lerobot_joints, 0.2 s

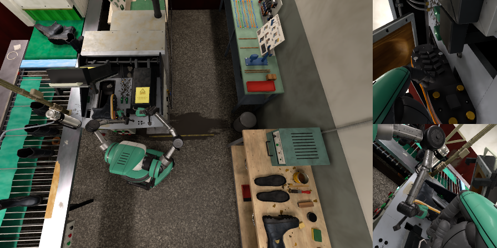R joints 125 26 -76 82 137 -73 -42, 446 69 1195, 7 26 -96, -27 94 23, 0, tips 21 44 80, 18 48 125, 7 44 74, -10 40 66, -22 38 60. L joints -37 131 15 119 41 -88 79, 466 466 849, -23 79 -57, -94 -34 -10, 96, tips 15 12 123, 24 -105 124, 6 -107 125, -10 -40 66, -22 -39 60. Torso joints 179. Base. Camera 146 -431 2448, 26 6 -96, 28 -96 1
{"right_j1.pos": 125.4, "right_j2.pos": 25.7, "right_j3.pos": -75.7, "right_j4.pos": 81.6, "right_j5.pos": 136.8, "right_j6.pos": -72.9, "right_j7.pos": -42.1, "right_grip.pos": 0, "right_thumb_x.pos": 21.0, "right_thumb_y.pos": 43.9, "right_thumb_z.pos": 80.5, "right_index_x.pos": 17.5, "right_index_y.pos": 48.1, "right_index_z.pos": 124.7, "right_middle_x.pos": 6.5, "right_middle_y.pos": 43.8, "right_middle_z.pos": 74.1, "right_ring_x.pos": -9.9, "right_ring_y.pos": 40.5, "right_ring_z.pos": 66.3, "right_little_x.pos": -22.0, "right_little_y.pos": 38.4, "right_little_z.pos": 59.8, "left_j1.pos": -37.1, "left_j2.pos": 131.2, "left_j3.pos": 15.3, "left_j4.pos": 118.7, "left_j5.pos": 40.9, "left_j6.pos": -88.4, "left_j7.pos": 78.8, "left_grip.pos": 100, "left_thumb_x.pos": 14.6, "left_thumb_y.pos": 12.3, "left_thumb_z.pos": 122.8, "left_index_x.pos": 24.0, "left_index_y.pos": -105.4, "left_index_z.pos": 124.0, "left_middle_x.pos": 5.8, "left_middle_y.pos": -106.6, "left_middle_z.pos": 125.3, "left_ring_x.pos": -10.1, "left_ring_y.pos": -40.4, "left_ring_z.pos": 66.3, "left_little_x.pos": -21.6, "left_little_y.pos": -38.9, "left_little_z.pos": 59.8, "t1.pos": 179.4, "forward.pos": 0.0, "left.pos": 0.0, "turn_left.pos": 0.0}

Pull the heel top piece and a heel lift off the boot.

{"right_j1.pos": 125.4, "right_j2.pos": 25.6, "right_j3.pos": -75.7, "right_j4.pos": 81.5, "right_j5.pos": 136.8, "right_j6.pos": -72.9, "right_j7.pos": -42.1, "right_grip.pos": 0, "right_thumb_x.pos": 21.6, "right_thumb_y.pos": 44.7, "right_thumb_z.pos": 80.8, "right_index_x.pos": 17.5, "right_index_y.pos": 48.1, "right_index_z.pos": 124.9, "right_middle_x.pos": 6.4, "right_middle_y.pos": 43.3, "right_middle_z.pos": 74.5, "right_ring_x.pos": -9.9, "right_ring_y.pos": 40.4, "right_ring_z.pos": 66.2, "right_little_x.pos": -22.0, "right_little_y.pos": 38.4, "right_little_z.pos": 59.7, "left_j1.pos": -37.4, "left_j2.pos": 130.1, "left_j3.pos": 14.1, "left_j4.pos": 118.5, "left_j5.pos": 39.0, "left_j6.pos": -87.5, "left_j7.pos": 79.9, "left_grip.pos": 100, "left_thumb_x.pos": 14.6, "left_thumb_y.pos": 12.3, "left_thumb_z.pos": 122.8, "left_index_x.pos": 23.3, "left_index_y.pos": -105.0, "left_index_z.pos": 124.5, "left_middle_x.pos": 5.8, "left_middle_y.pos": -106.6, "left_middle_z.pos": 125.4, "left_ring_x.pos": -10.2, "left_ring_y.pos": -40.4, "left_ring_z.pos": 66.2, "left_little_x.pos": -21.3, "left_little_y.pos": -39.1, "left_little_z.pos": 60.6, "t1.pos": 179.4, "forward.pos": 0.0, "left.pos": -0.1, "turn_left.pos": 0.0}
